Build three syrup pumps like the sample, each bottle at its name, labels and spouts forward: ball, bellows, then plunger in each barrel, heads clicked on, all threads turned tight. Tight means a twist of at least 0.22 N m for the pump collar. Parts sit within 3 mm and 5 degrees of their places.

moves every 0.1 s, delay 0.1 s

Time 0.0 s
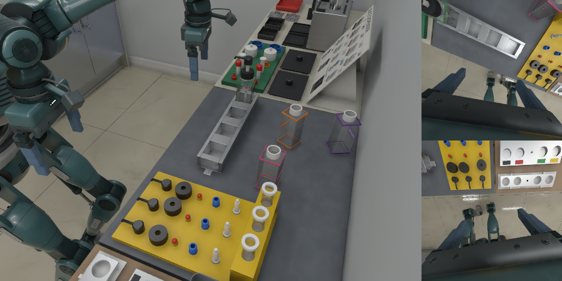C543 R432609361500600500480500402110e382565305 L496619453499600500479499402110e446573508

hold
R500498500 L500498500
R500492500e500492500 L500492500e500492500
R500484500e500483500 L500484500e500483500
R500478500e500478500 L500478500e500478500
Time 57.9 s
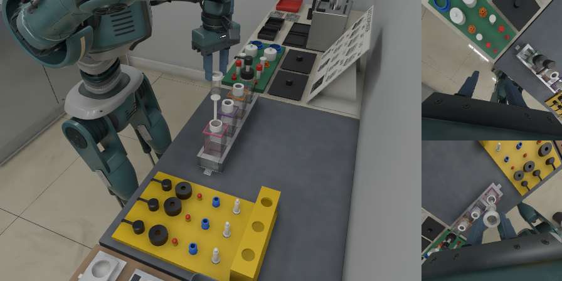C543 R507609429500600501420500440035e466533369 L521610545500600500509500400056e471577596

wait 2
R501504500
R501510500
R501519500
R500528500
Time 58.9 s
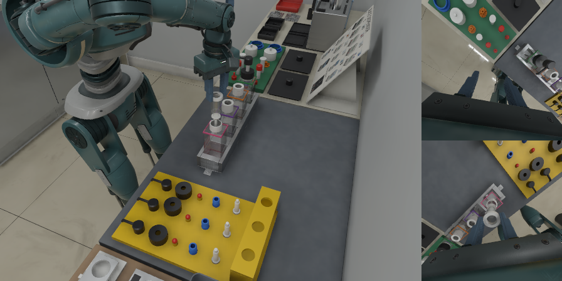C543 R508627429500600500420500440035e471540370 L521610545500600500509500400056e470577596

R500517500
R500517500
R500523500
R500529500
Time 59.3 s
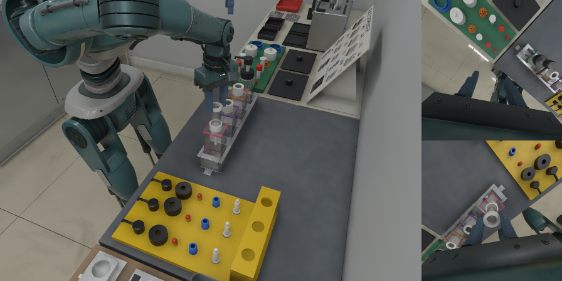C543 R508635429500600501420500440035e474544371 L521610545500600500509500400056e470577596

R500529499
R500523499
R500515500
R501507500499500500515
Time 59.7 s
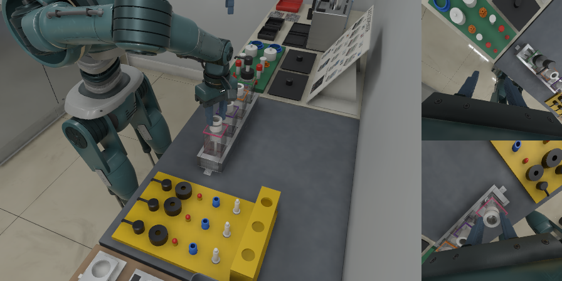C543 R508647429500600501420500440035e478551372 L521610545500600500509500400056e470577596

R500502500
hold
hold
hold
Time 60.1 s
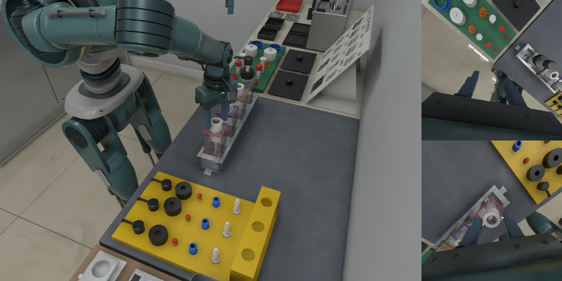C543 R508648429500600500420500440050e478552373 L521610545500600500509500400056e470577596

hold
R500486499
R498475493500500500478e489482493
R493483475
R488500457
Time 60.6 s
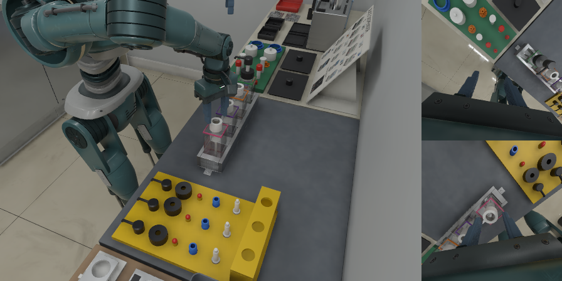C543 R507641426500600500420500440042e476548371 L521611545500600500509500400056e470577596

R486517452
R487531454e474529464
R488540459500500500500e474543465
R489544462e475546473
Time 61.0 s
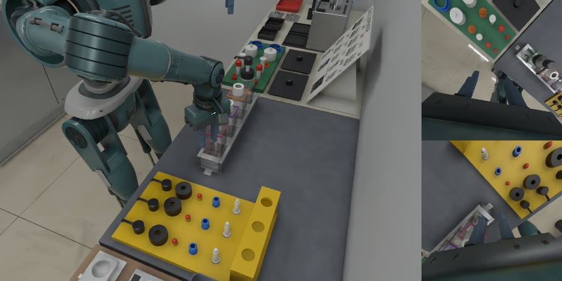C543 R501651406500600500420500440028e464553356 L521610545500600500509500400056e470577596

R490544465e478539481
R491541468e479534485 Le500502500
R493531474e483524490
R495522482 Le498496501
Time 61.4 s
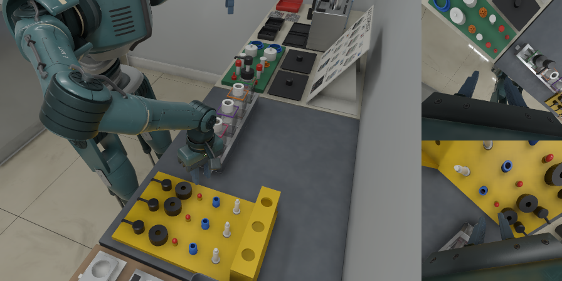C543 R497669391500600501420500440028e454571346 L521610545500600500509500400056e471578596

R498511491
hold
R500500500
hold
hold
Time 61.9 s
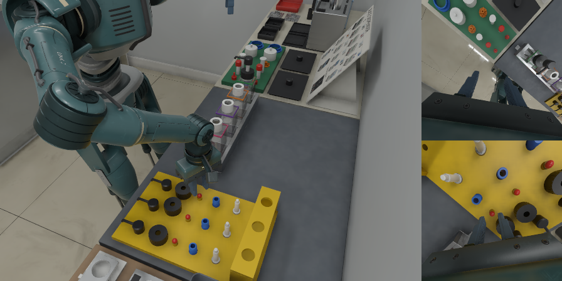C543 R497673388500600500420500440028e451575345 L521610545500600500509500400056e470577596

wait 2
R500508500
R499515500
R499517500
R500513500e501511502
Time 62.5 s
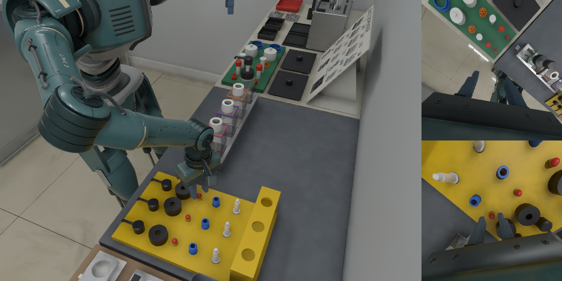C543 R496678388500600500420500440028e452577346 L521610545500600500509500400056e470577596

R500508499e499510501
hold
hold
R500499500500500500482
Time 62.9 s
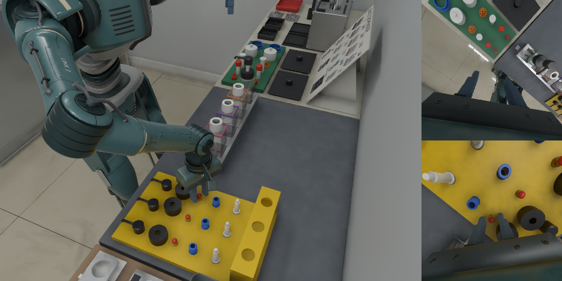C543 R496681387500600500420500440028e452580346 L521610545500600500509500400056e470577596

hold
hold
hold
hold
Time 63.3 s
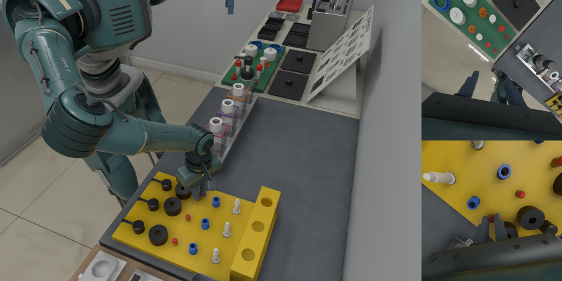C543 R496680387500600500420500440013e452580346 L521610545500600500509500400056e470577596

hold
R500487501500500500497
R501472503500500500497
R505461513500500500506
R509456524
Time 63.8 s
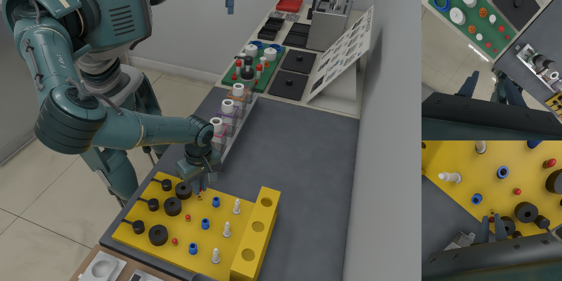C543 R497672389500600500420500440013e451577345 L521610545500600500509500400056e470577596

R512457533
R514459538
R514461540e527481519
R514462541e527480521
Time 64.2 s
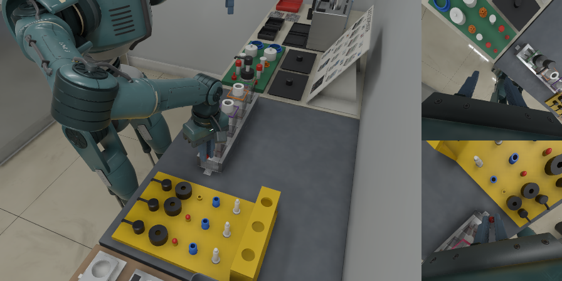C543 R502653403500600500420500440013e457569348 L521610545500600500509500400056e470577596

R516469544e530485526
R517479547
R518489551
R519496553
